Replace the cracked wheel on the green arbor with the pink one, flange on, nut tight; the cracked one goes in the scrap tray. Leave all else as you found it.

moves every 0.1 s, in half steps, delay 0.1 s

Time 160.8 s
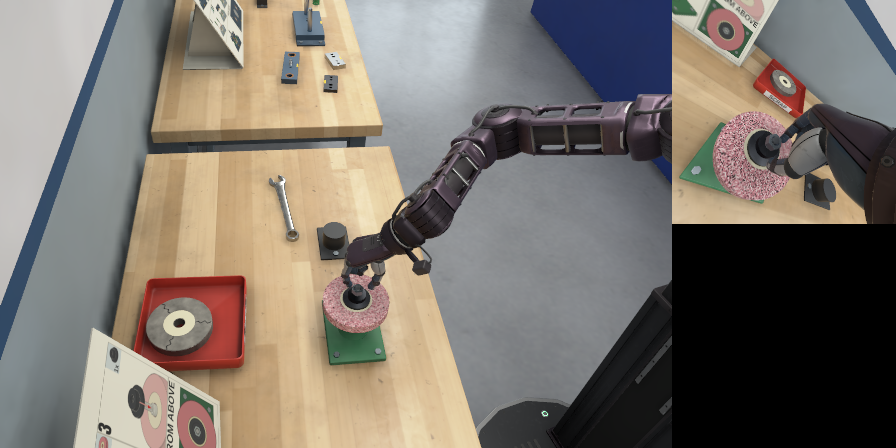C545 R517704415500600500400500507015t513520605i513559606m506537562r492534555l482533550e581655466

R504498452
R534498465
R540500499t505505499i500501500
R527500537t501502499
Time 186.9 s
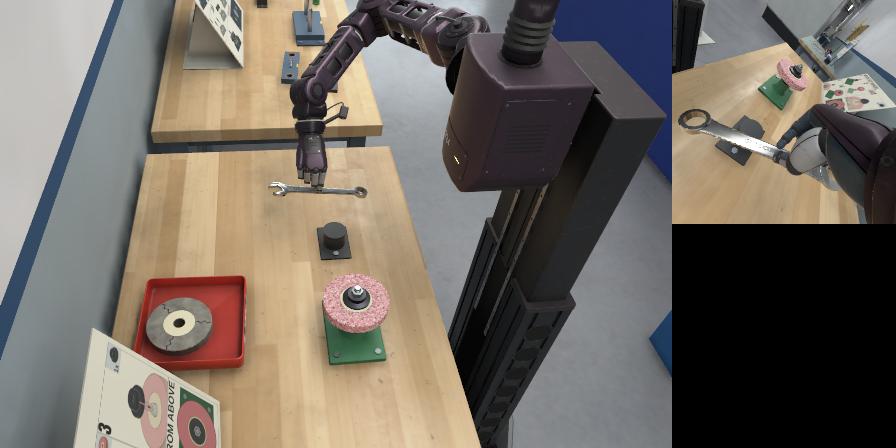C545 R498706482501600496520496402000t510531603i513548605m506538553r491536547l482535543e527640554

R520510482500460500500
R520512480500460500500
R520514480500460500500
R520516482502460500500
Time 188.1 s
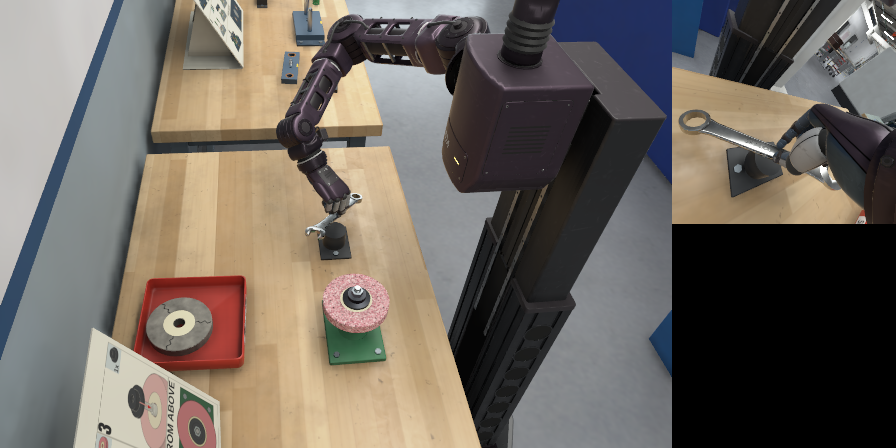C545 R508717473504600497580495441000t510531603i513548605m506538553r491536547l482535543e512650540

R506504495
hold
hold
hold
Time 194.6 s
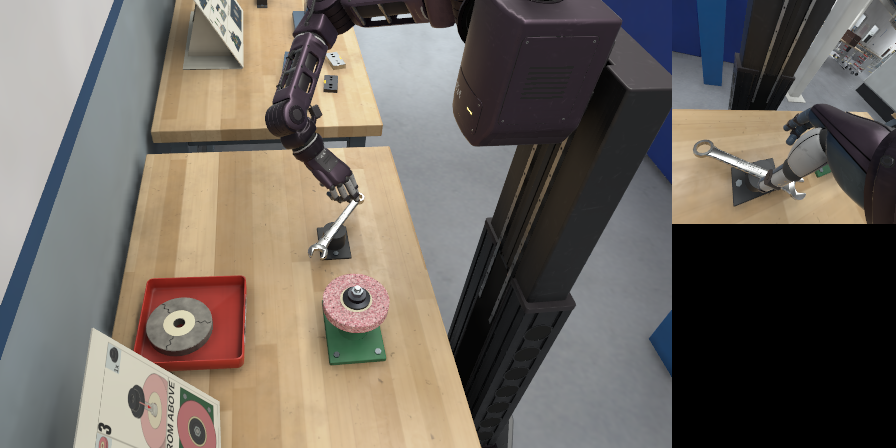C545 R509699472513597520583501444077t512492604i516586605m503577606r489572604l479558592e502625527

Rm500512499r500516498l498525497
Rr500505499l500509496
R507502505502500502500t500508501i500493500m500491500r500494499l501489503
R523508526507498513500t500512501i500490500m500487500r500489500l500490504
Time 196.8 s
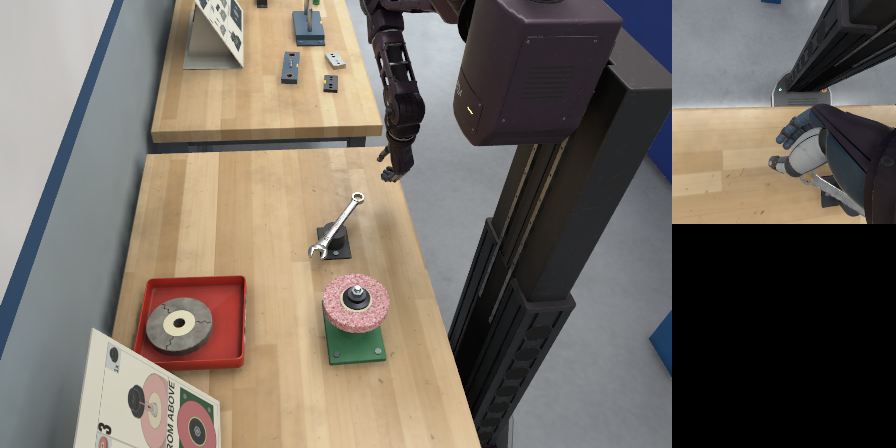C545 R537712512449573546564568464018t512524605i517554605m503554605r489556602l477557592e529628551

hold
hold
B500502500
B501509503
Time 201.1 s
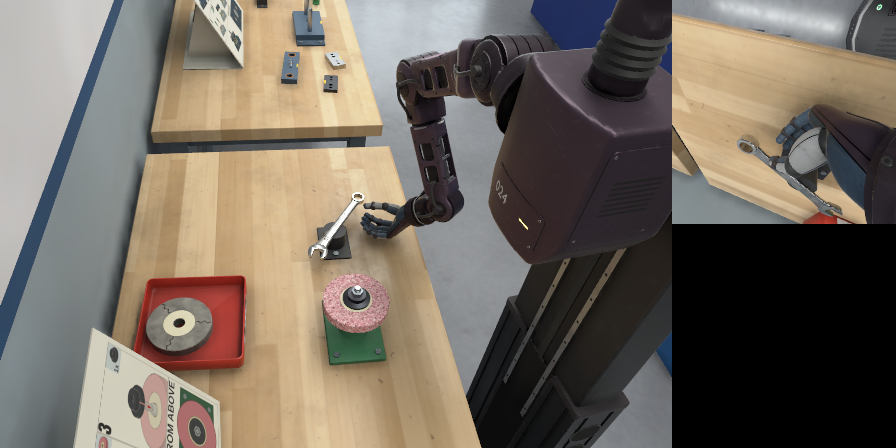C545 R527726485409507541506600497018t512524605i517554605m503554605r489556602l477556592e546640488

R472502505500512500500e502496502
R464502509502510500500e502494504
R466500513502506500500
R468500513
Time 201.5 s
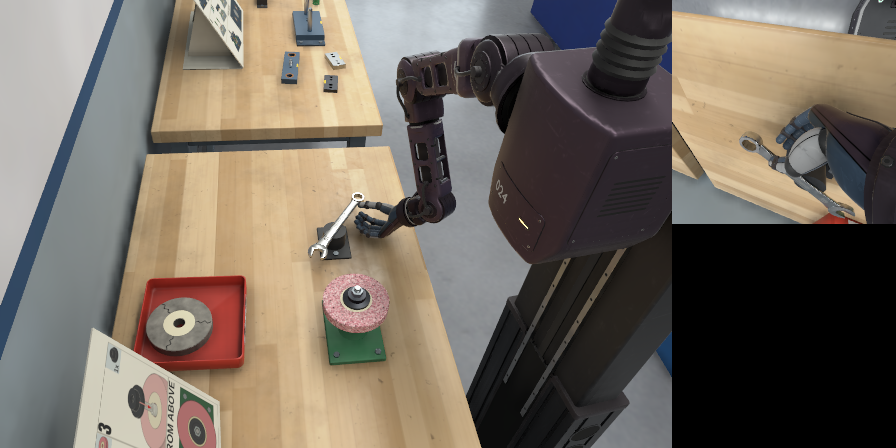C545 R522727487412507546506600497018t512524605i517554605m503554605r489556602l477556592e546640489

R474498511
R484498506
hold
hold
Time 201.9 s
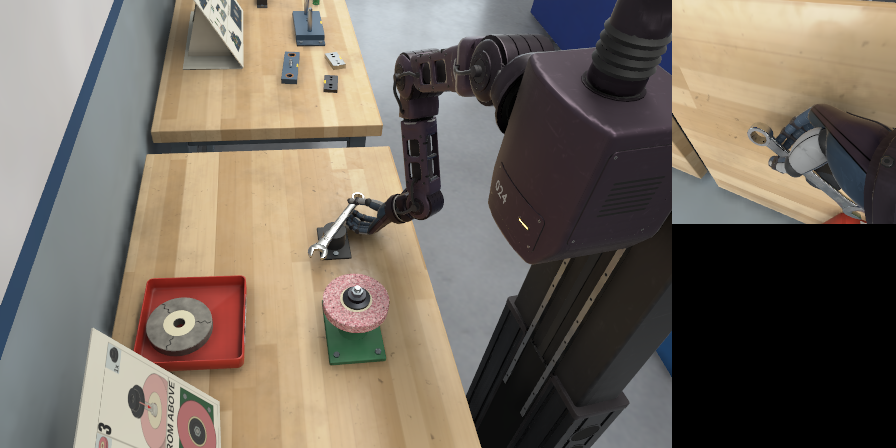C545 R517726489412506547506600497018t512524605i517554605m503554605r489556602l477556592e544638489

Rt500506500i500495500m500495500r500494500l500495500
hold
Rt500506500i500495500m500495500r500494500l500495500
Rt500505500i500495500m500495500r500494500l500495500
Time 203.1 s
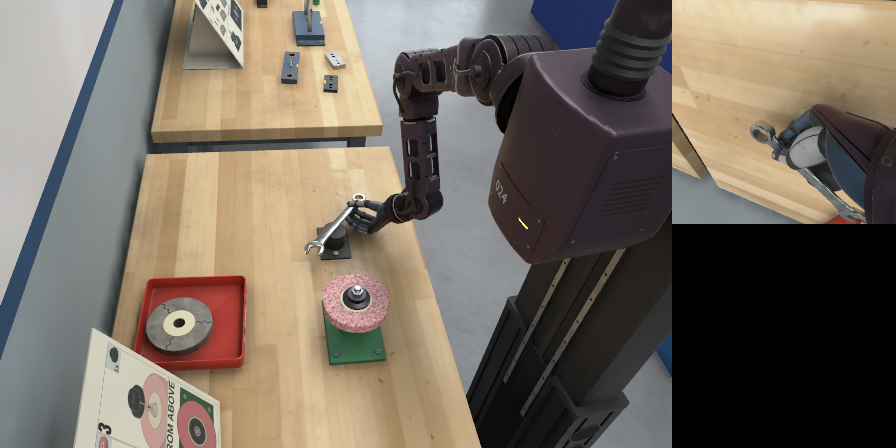C545 R518726489412507547506600498000t513534604i518546605m504546605r489545603l477544592e544639489

Rr501494497
hold
hold
R500488498
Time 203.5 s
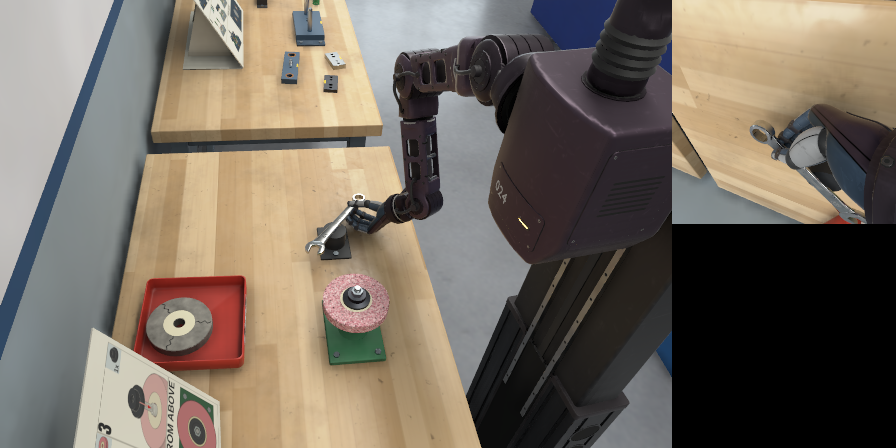C545 R518726489412507547506600498000t513533604i518546605m505546605r489545602l477543592e544639489

R500476498500500504500
R500460498504500508500
R496448494506500512500
R481444477504496508500e502472516
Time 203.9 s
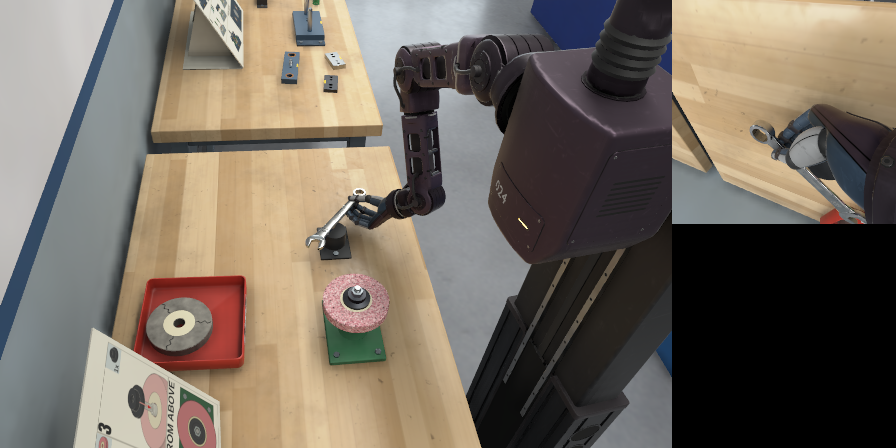C545 R517719489412502547502600500000t513533604i518546605m505546605r489545602l477543592e544635491

R461444459502492504500
R449444443500486502500
R444446433500480502500
R444448427500474502500
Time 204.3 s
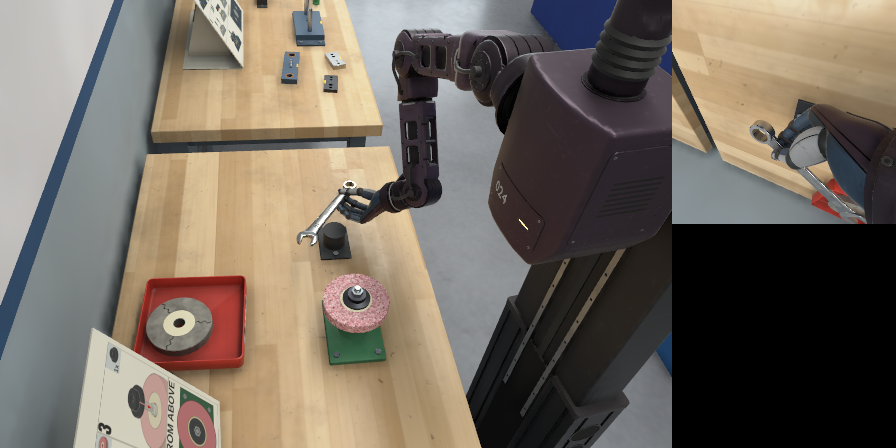C545 R508708479408500539501600500000t513533604i518546605m505545605r489545602l477543592e543629494

R446450423500470502500
R452454423500464502500
R454456423498460500500
R458462427498460500500
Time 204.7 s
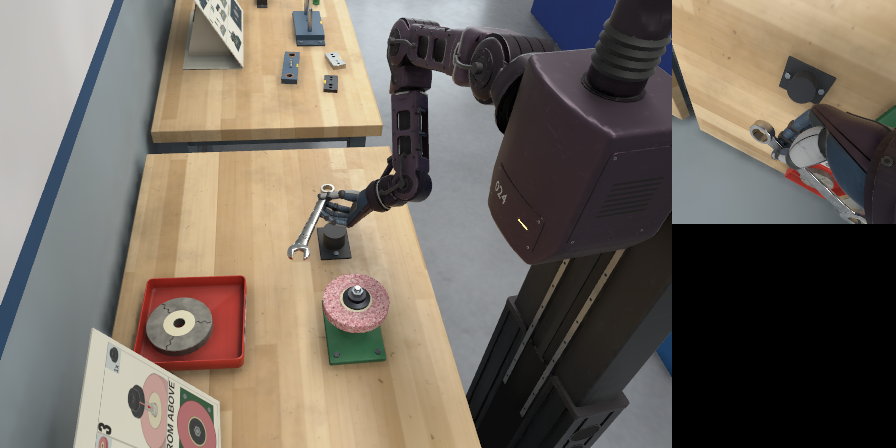C545 R498699463401500517500600500000t513533604i518546605m505545605r489545602l477543592e540625494

R460466429500460500500
R464472433500460502500
R468476435498460502500
R472478437498460500500
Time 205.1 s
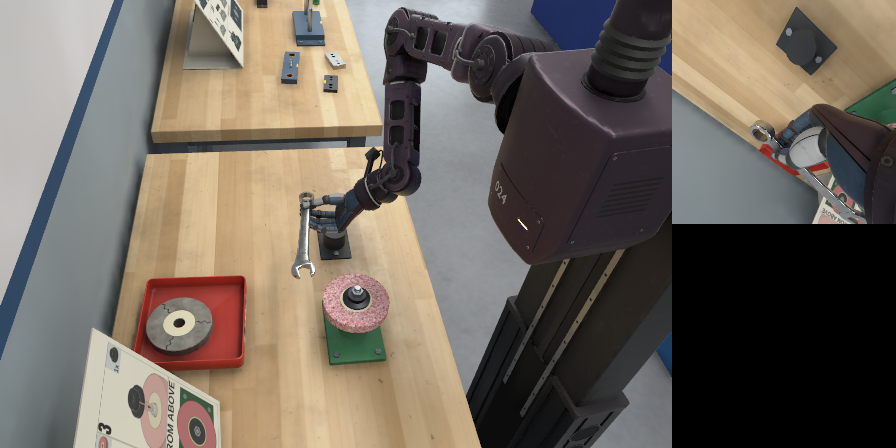C545 R490693448401500489500600500000t513533604i518546605m505545605r489545602l477543592e538622495

R474480441500460500500
R473484443500460500500
R475486443500460500500t503532482l502499499
R479488447500460500500
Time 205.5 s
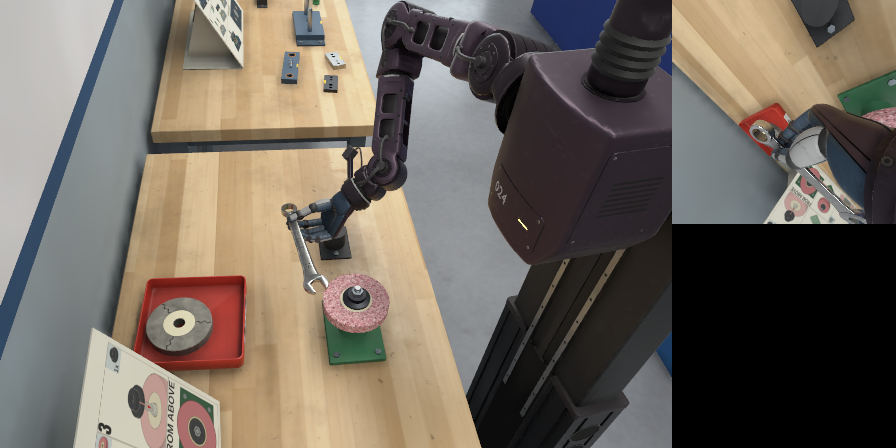C545 R485690436407500462500600500000t513533604i518546605m505545605r489545602l477543591e537620495

R479490447498458500500
R481492449498460500500l501500500
R481494449500460498500
R483496450500460498500
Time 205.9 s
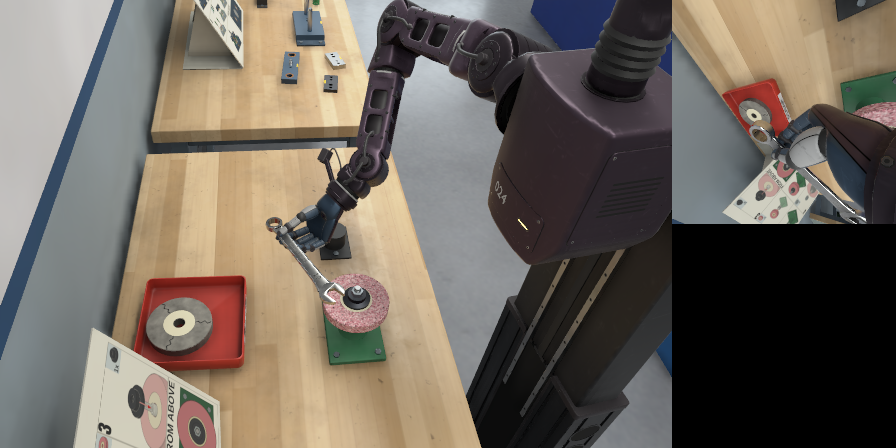C545 R482688425422500438500600500000t513533604i518546605m505546605r489545602l478544591e535619494

R483496450500460500500r502494497l499500500
R487498450500460500500
R487500452500460498500
R487502454500460498500
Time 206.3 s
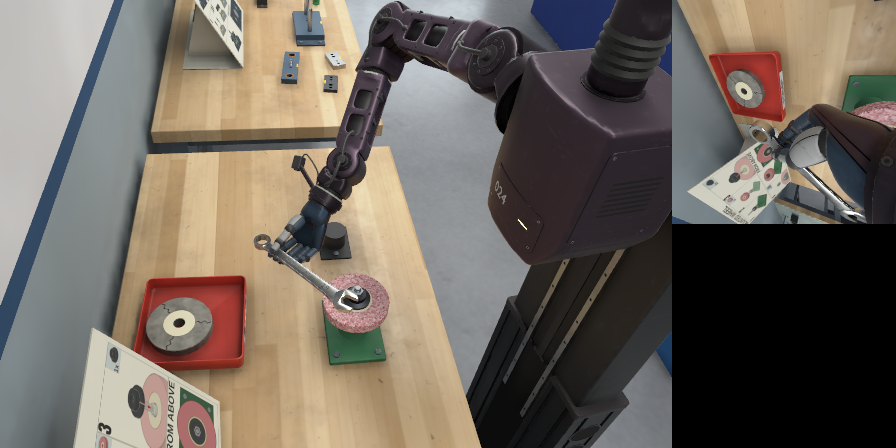C545 R479688415442500419500600500000t513533604i518546605m505546605r490545602l477544591e531621492

R487502454500460500500
R489504454500460500500
R491506452500460500500i499483492r500495498l501499500
R493506454500462498500
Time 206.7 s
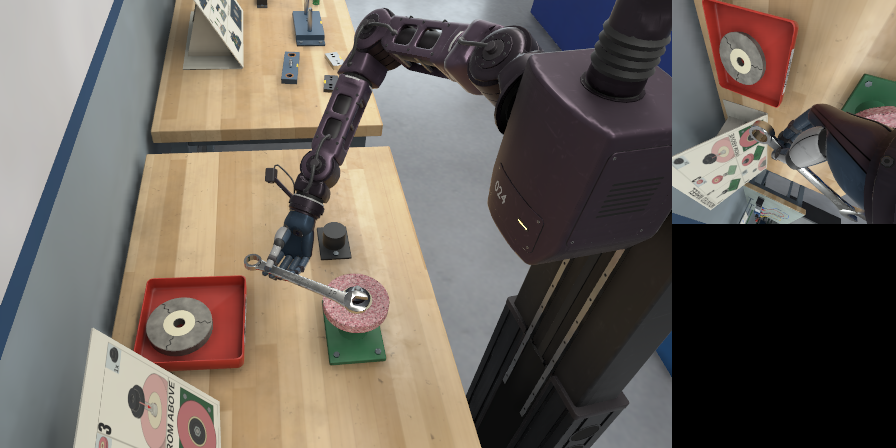C545 R478689405467500406500600500000t513533604i517546605m505546605r490545602l478544592e523623487

R493508454500462498500e473526469
R493508456500460498500r501494497l500499499e473530465
R495510456500460500500e469528461
R495510454500460500500
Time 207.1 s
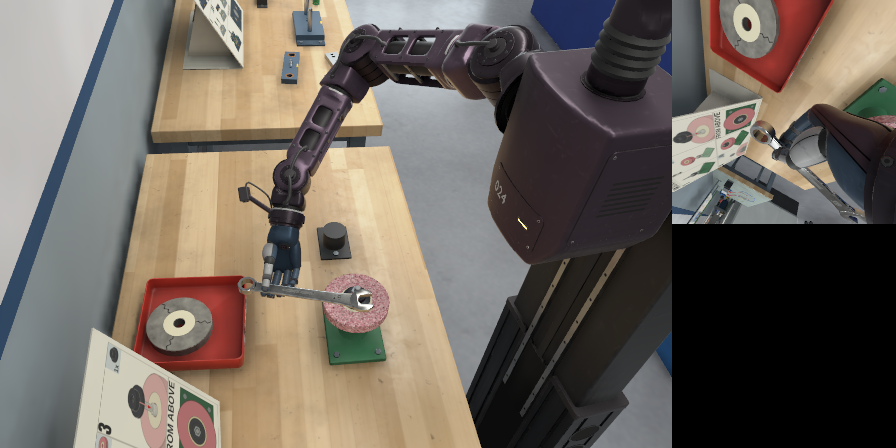C545 R477691397494500400500600500000t513534604i515546605m505546605r490545602l478544591e517628480

R497512454500462500500i501482491
R497514454500462500500
R499516456502460500500
R501516456502460500500
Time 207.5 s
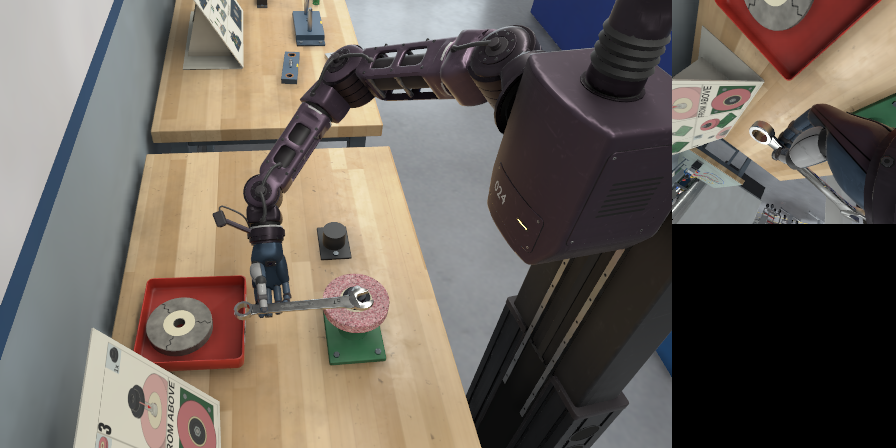C545 R477695388522500402500600500000t513533604i517546605m505546605r490545602l478544591e509633469

R503518456502460498500i499483492l499500500
R505520456500462498500
R505520458500464500500
R509520462500466500500
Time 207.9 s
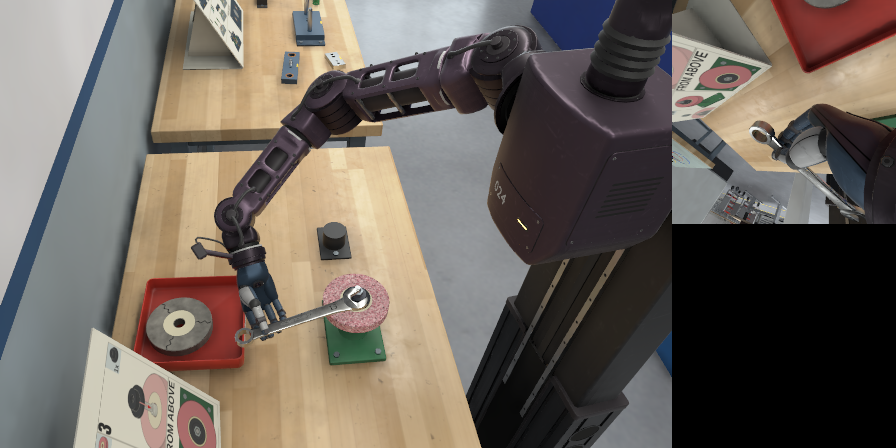C545 R478699380547500412500600500000t513533604i518546605m505546605r490545602l477545591e503638455

R511522466502470500500
R511522472502474500500
R511518478500480500500
R510514482500484500500
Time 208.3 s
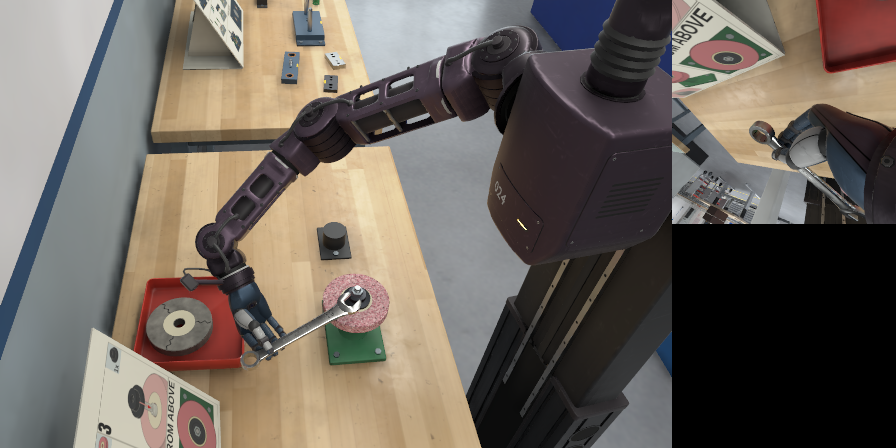C545 R481703375563500422500600500000t513533604i518546605m505546605r490546602l477545591e500641441

R510510486502488500500
hold
R504500496
Rm499490495l501499500
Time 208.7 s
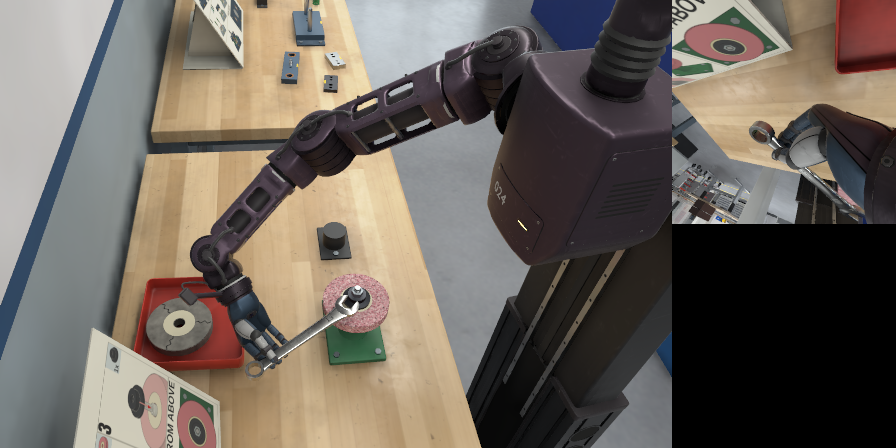C545 R482705373567500426500600501000t513533604i518546605m505546605r490546602l477545591e500642437

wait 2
Rm501492496
hold
R504500498
hold
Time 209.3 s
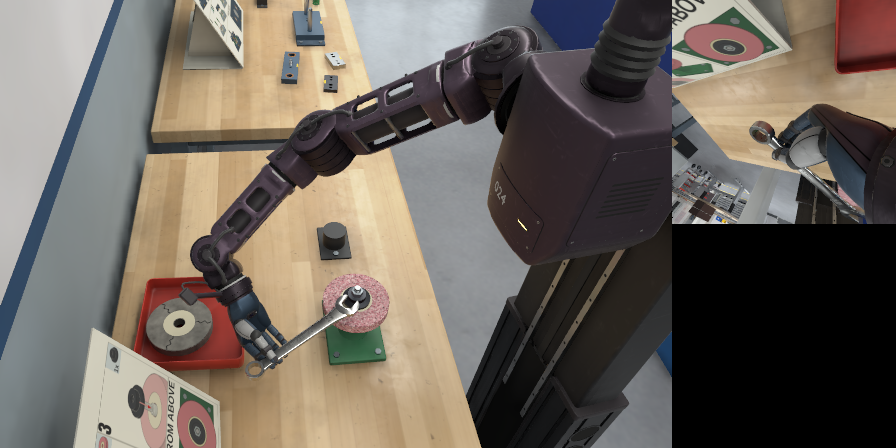C545 R482705373567500426500600501000t513534604i518546605m503546605r490546602l477545591e500642437

hold
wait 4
R506500502498496500500
R510502506496494500500
R512502510494494498500
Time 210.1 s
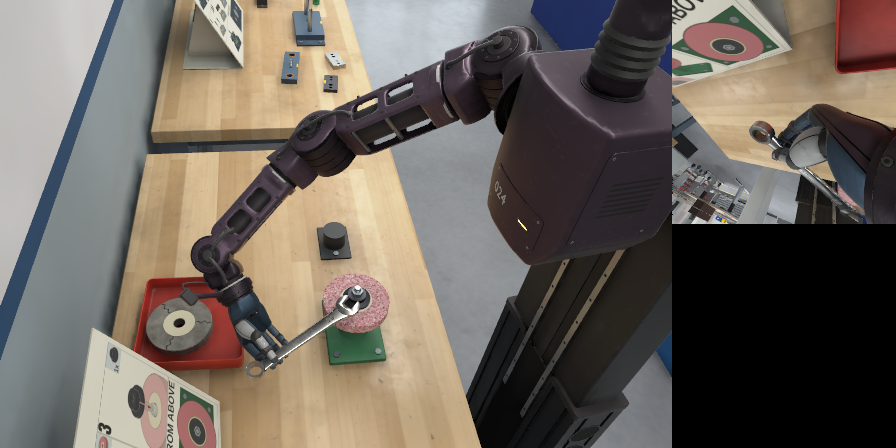C545 R482705374568500427500600499000t513534604i518546605m503546605r490546602l477545591e500643436

R512502510496494500500
R514504512498496500500
R514504514m500491495l499499500
R514504516
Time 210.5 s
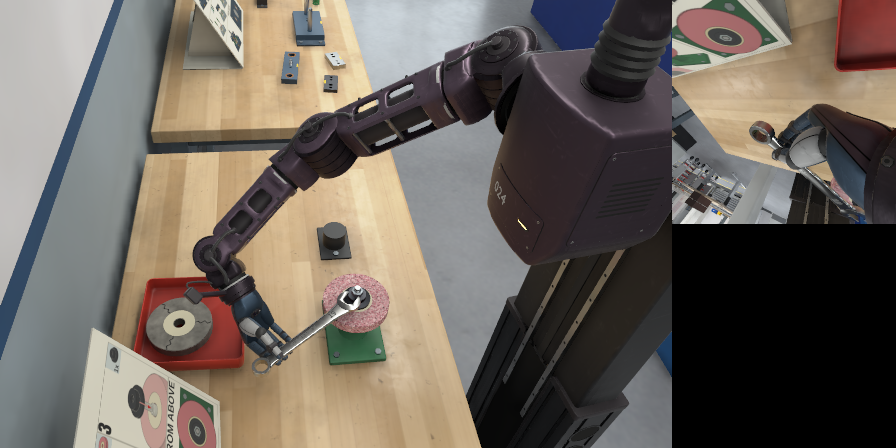C545 R484706376571497429500600497000t513534604i518546605m503546605r490546602l477545591e501644438

R512500516
R514500516m502492496r501495498l500498500
R512500514
R512502512
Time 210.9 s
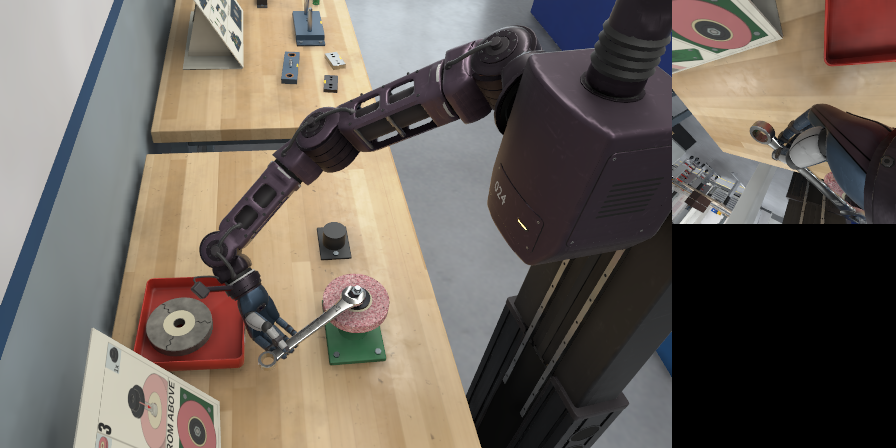C545 R486706380571497429500600497000t513534604i518546605m503546605r490546602l476544592e502644442

R510502510
hold
Rm501491496l500497499
hold
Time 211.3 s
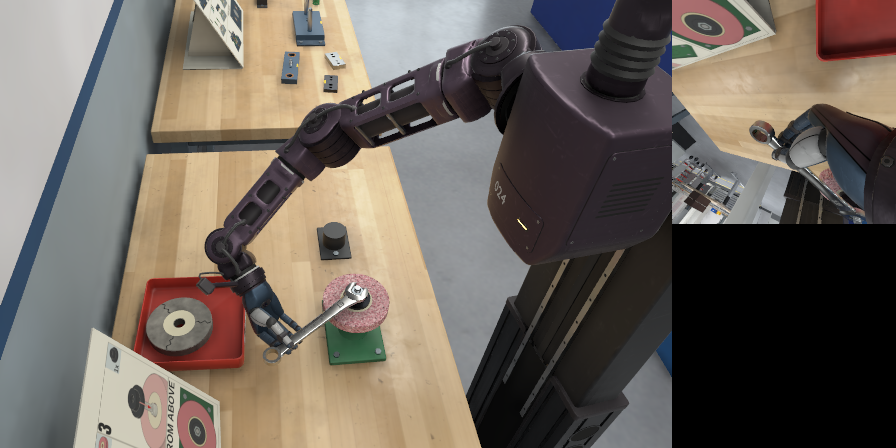C545 R488707382571498429500600497000t513534604i518546605m503546605r490545602l477544592e503644444

hold
R489498520500516500500
R475498537500532500500
R471498551500540500500
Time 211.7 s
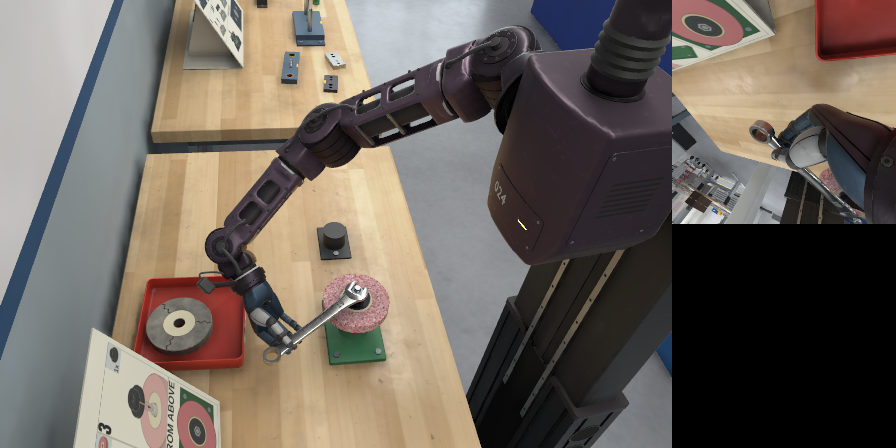C545 R486707384566497425500600496000t513533604i518546605m504546605r490545602l477543592e504643449

R475498553500540498500t502531482m499490495l501498499
R479500555502542498500e524486565
R482500558502542500500
R486498560502542500500m502493496
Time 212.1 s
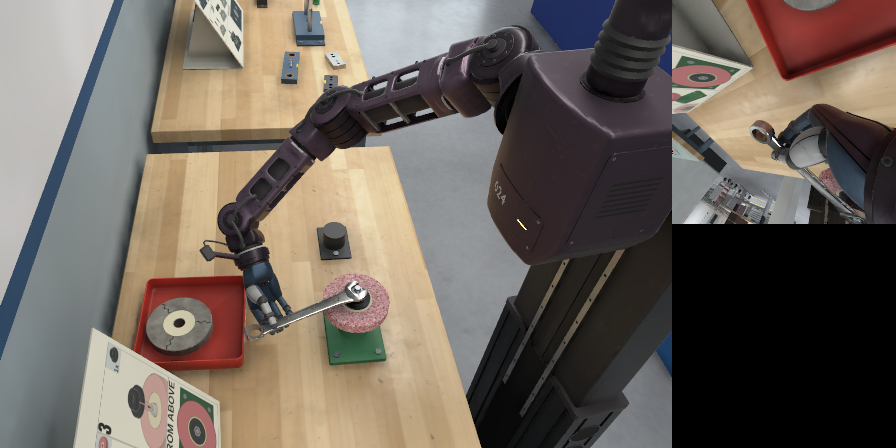C545 R479707393542497409499600497000t513533604i518546605m501545605r490545602l477543591e509641461

R490498562500540500500
R494498564500540498500
R498500564500542498500m501491495
R504498564500542500500
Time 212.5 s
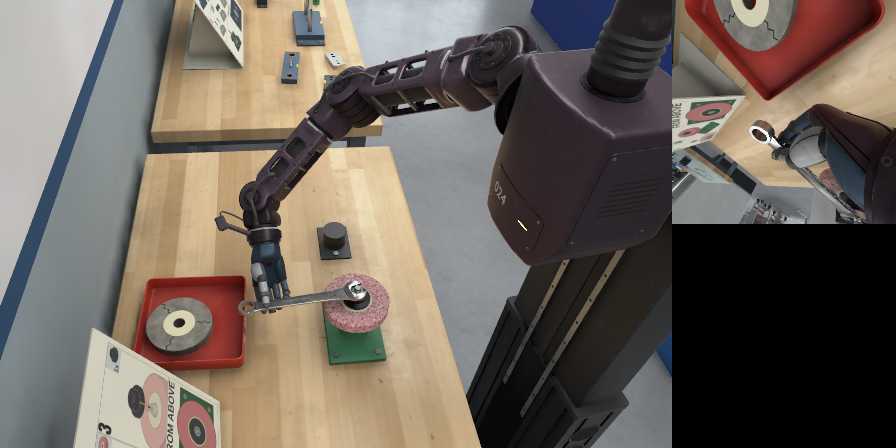C545 R476707405515497401498600497000t513534604i518546605m503546605r490545602l477543591e517639473

R508498564502540500500
R512500564502540498500
R516500564500540498500
R521500557500536500500
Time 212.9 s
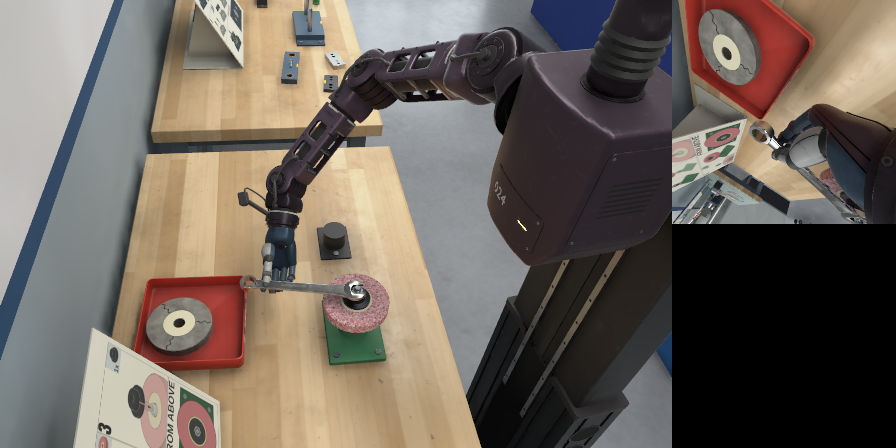C545 R476707416487498401498600498000t513534604i518546605m503546605r490545602l477543591e527636483

R521500551500532500500
R519500541500526498500
R519500535500520498500
R517500528500516500500
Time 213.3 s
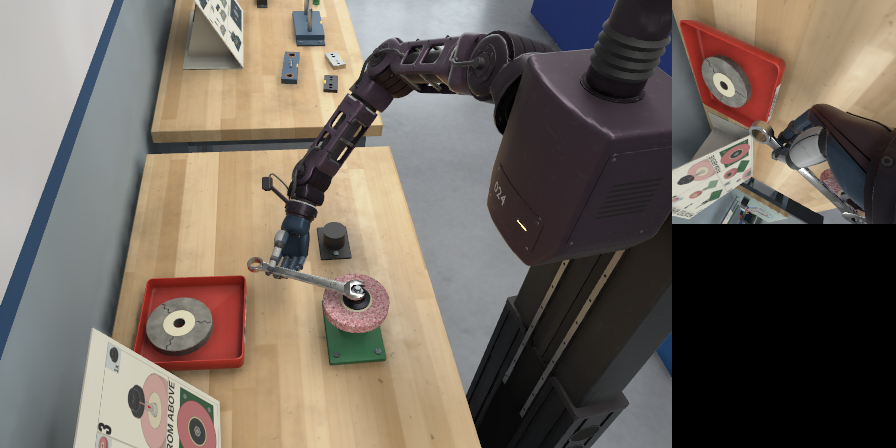C545 R478707424467498406497600498000t513533604i518546605m503546605r490545602l477543591e534634488

R515500522500512500500
R514500518500508498500
R512500514
R510500512500502500500
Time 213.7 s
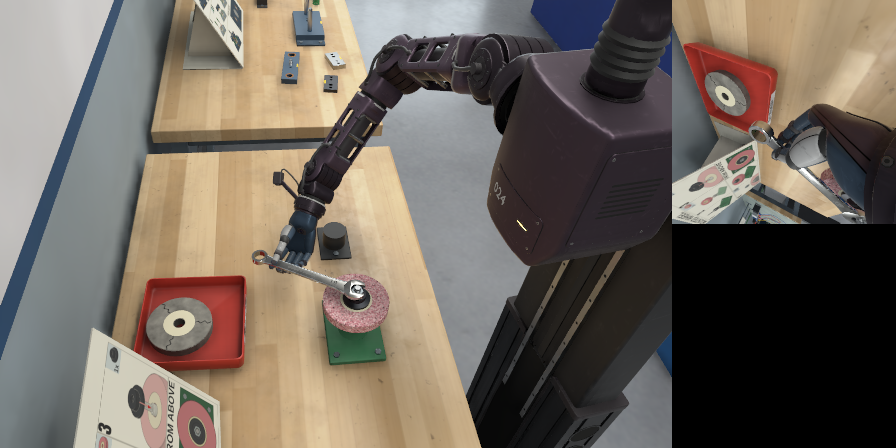C545 R479707427460497408497600499000t513533604i518546605m503546605r490545602l477543591e537634489

R510500510500502500500
hold
hold
R515500520502510498500
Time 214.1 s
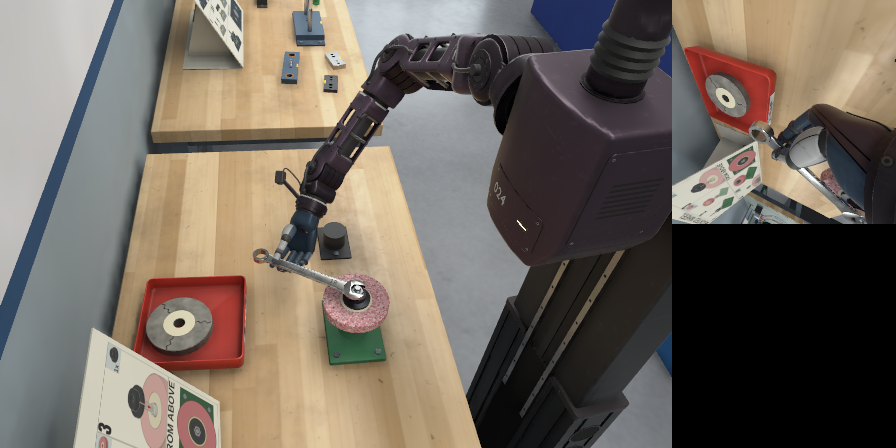C545 R479707428459497409497600498000t513534604i518546605m503546605r490545602l477543591e538634490

R523500531500520498500
R529500539500526498500
R531500539500526500500
R531502537500524500500
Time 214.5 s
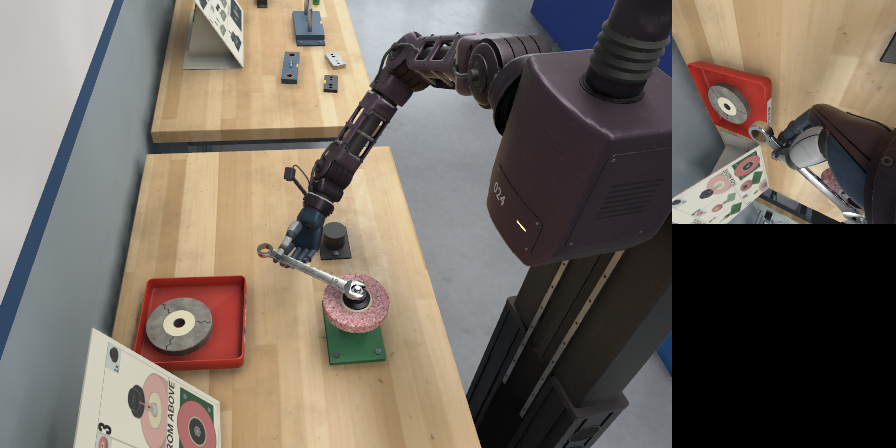C545 R481707432447498415497600499000t513533604i518546605m503546605r490545602l477543591e545633492

R529502533500522500500
R525500525500516498500
R523502521500512498500
R520502519500508498500t501531483i499481491r500496498
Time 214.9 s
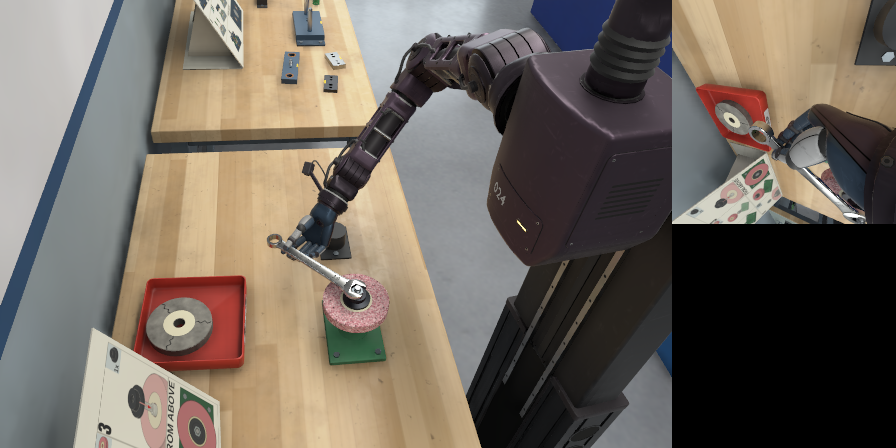C545 R484706437437498422497600500000t513533604i518546605m503546605r490545602l477543591e553635493

R518502516500506500500
hold
hold
hold
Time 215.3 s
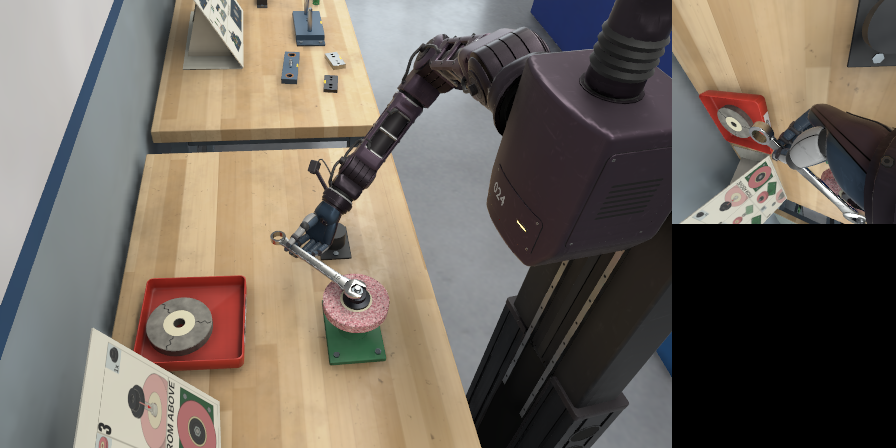C545 R485706438434497425496600500000t512533604i516546605m502546605r489545602l477543591e555635493

R522502515500508498500
R529502521500516498500
R533502525500518498500
R531502523500516500500
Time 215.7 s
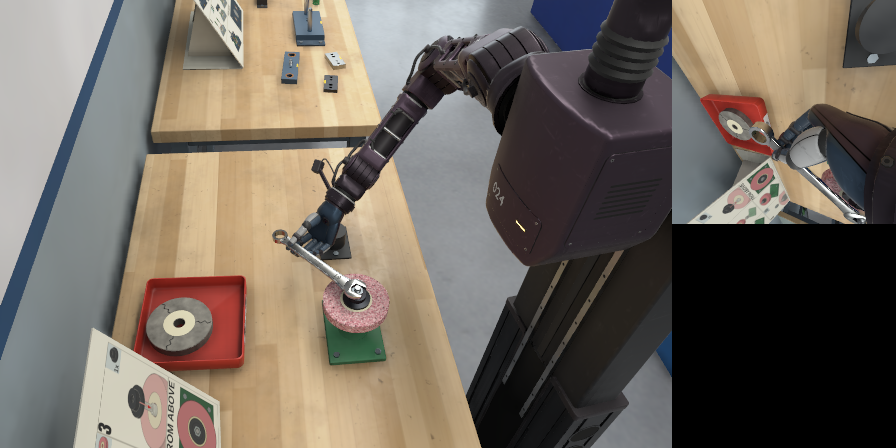C545 R487707440430498429497600500000t512533604i516546605m502546605r489545602l477543591e561636493

R528502519500512500500
R524502517500508498500
R522502513498506498500
hold
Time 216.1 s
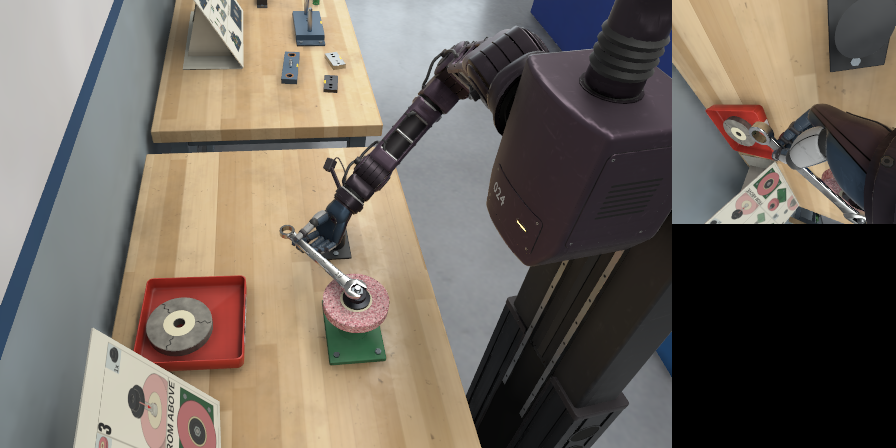C545 R489706442425498434497600501000t512533604i516546605m502546605r489545602l477543591e567637493

R518502510
hold
R516502508
hold
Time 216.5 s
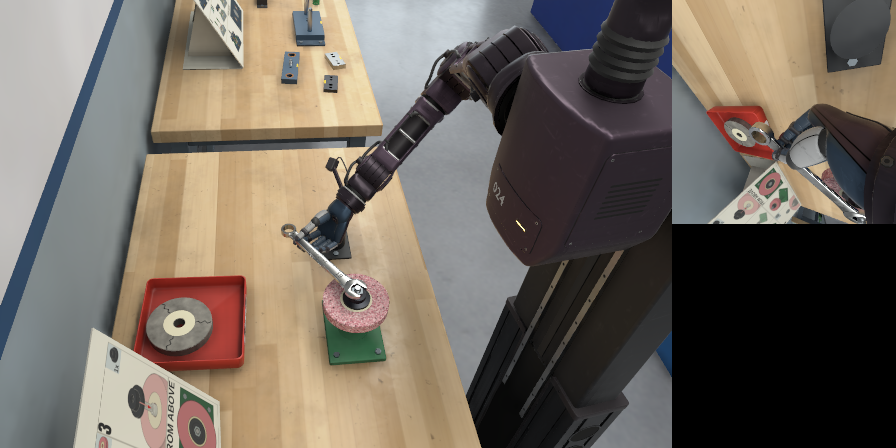C545 R489706442424497435496600500000t512533604i516546605m502546605r489545602l476543591e567638492

Ri500481490l500499500
R510502504500496498500
R500502496500490498500
R494502492500486500500i499482491l500498499
R494502492500486500500
R492500494500490500500
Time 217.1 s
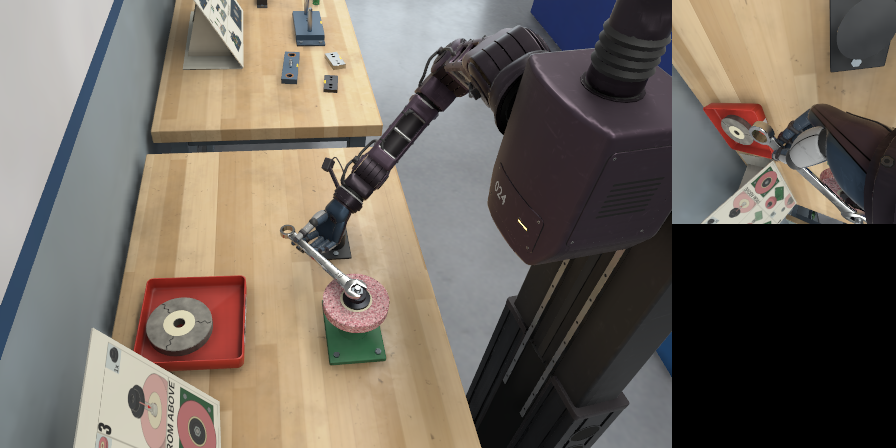C545 R488707442429497430497600500000t512533604i517545605m503545605r489545602l476543592e561636493

R488498500
R480498507
R472498515
R466494517
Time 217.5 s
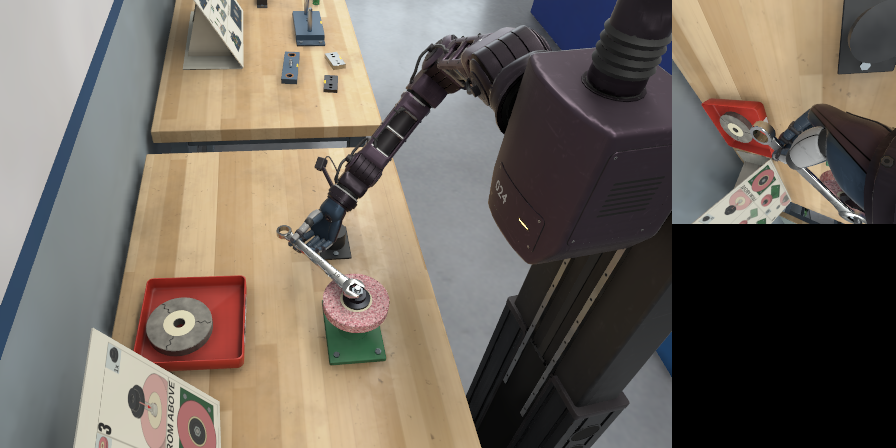C545 R486707442431497428496600500000t512533604i516545605m503545605r489545602l476543591e557635494

R464484517r500497499l502498500
R474482511
R488488504
hold
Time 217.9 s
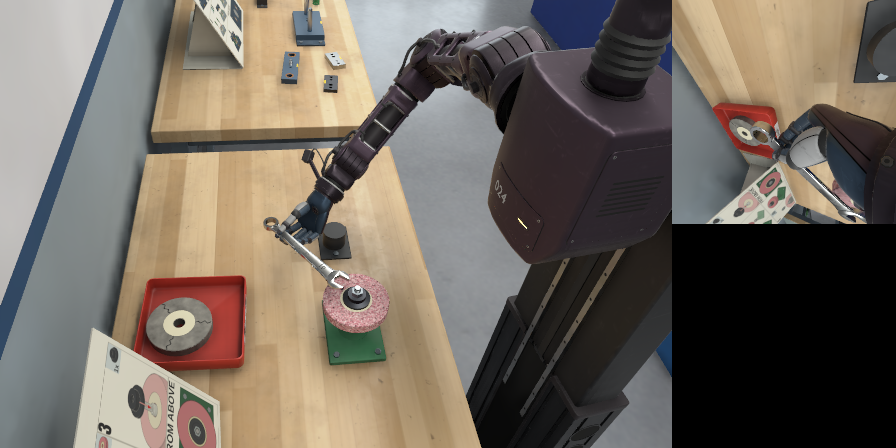C545 R479705446431498428496600500000t512533604i516545605m503545605r489545602l476543592e552632494

hold
R500498498
hold
R500498498502504496500
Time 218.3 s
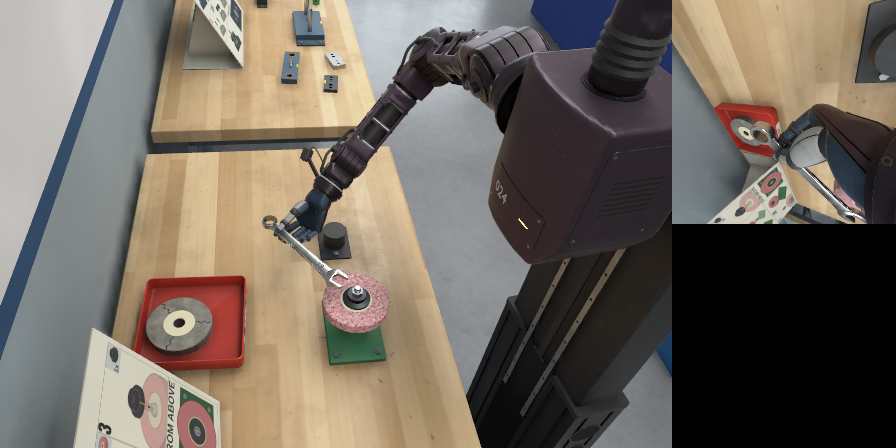C545 R479704446431498428496600500000t512533604i516545605m503545605r489545602l476543592e552632494

R504496500506510490500
R506492502512516484500m501491496l502497499
R506490502517520478500
R506490502517522476500
